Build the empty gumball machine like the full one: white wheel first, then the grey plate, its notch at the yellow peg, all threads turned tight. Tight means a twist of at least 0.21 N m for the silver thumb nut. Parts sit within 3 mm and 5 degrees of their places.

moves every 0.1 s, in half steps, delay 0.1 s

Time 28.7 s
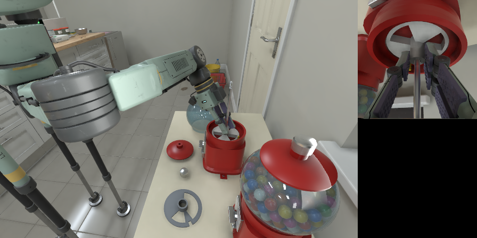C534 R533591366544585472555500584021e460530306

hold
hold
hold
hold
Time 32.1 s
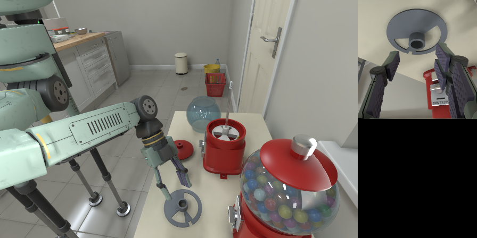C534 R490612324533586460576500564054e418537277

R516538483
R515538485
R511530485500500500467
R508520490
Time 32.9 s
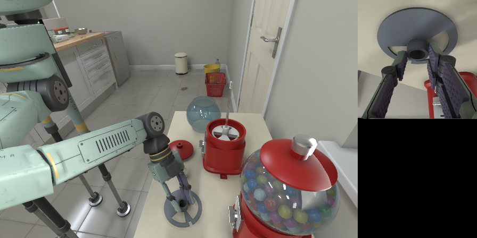C534 R494622319533586460576500564031e418543277

R500486500
R501470503
R506442507
R511418511e501460507
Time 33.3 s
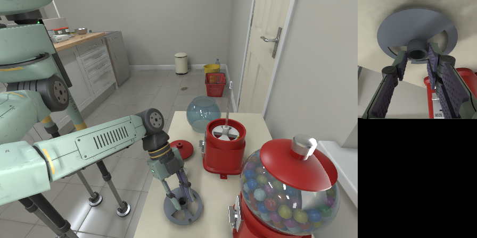C534 R494618320533586461576500565031e418541277

R516402518e507454509
R519398523e514452514
R523394529
R526394530500498500500
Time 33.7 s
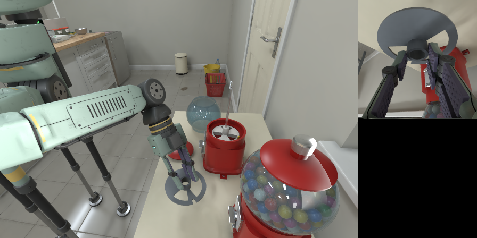C534 R497598323533586461576500565031e419531279

R528394531
R527398533500498500500
R527398533
R529400534500498500500
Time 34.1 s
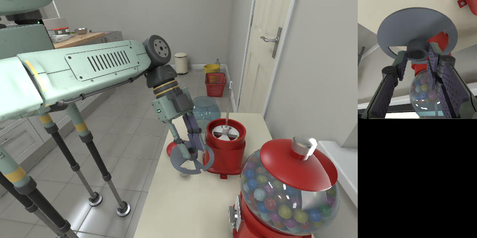C534 R503575330534586461575500566031e424520284

R530402536e532460533
R533400540500496500500e537462537
R538402544498496499500
R542406546498494499500
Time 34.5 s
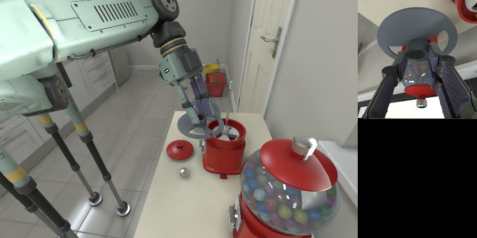C534 R509554338534586462574500567031e430511291

R546414552498492499500e546468550
R552420558501490498500e564492550
R559438566501488498500e568500554
R566454571500484500500e563494561
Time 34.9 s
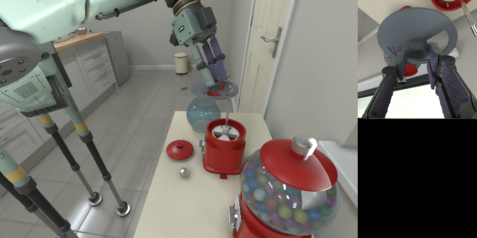C534 R519537350536586464570500571031e441505301

R562470569498480499500e552492556
R552488558499478497500
R537512541499478497500
R523532527501480498500
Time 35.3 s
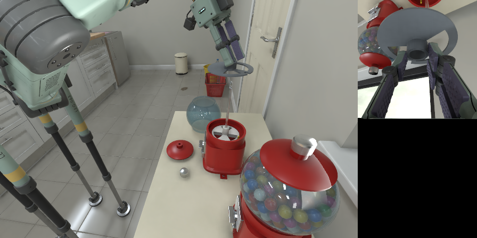C534 R531531363541586469559501581031e452504313

R510536513501486498500
R503528503
R500516500
hold
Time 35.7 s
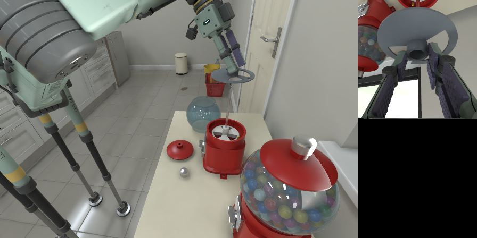C534 R533538366544586473552500585031e454507312

hold
hold
R500508500
R500518500
R500536500
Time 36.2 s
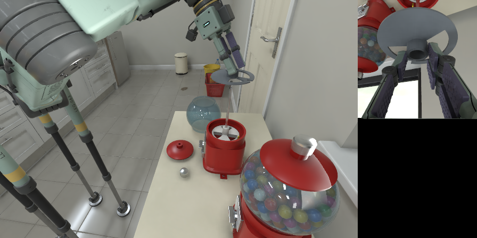C534 R533539366544586473553500585031e454508312

R500552500
R500570500
R500582500
R500584500
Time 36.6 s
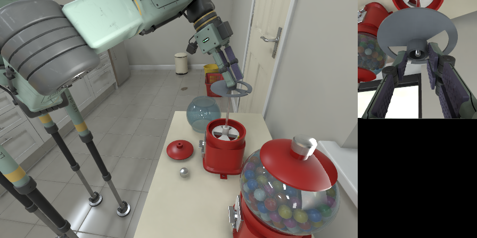C534 R533549366544586473553500585031e455512310

R500586500502498501500e509544484
R500586500e511546485
R500584500e509540489
R500572500e508532492
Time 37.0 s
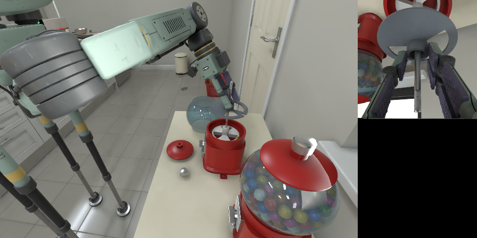C534 R533567366544586473552500585031e457520307

R499556502e506526496
R497538501e505518498
R498522499
R500512500
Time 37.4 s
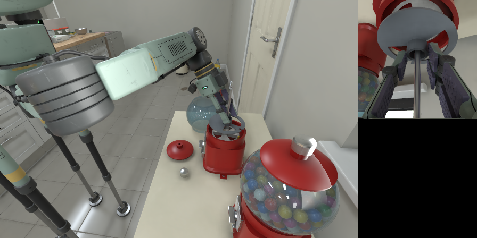C534 R533580366544586473552500585031e458526306

R501508498
R500504500
hold
R500500500
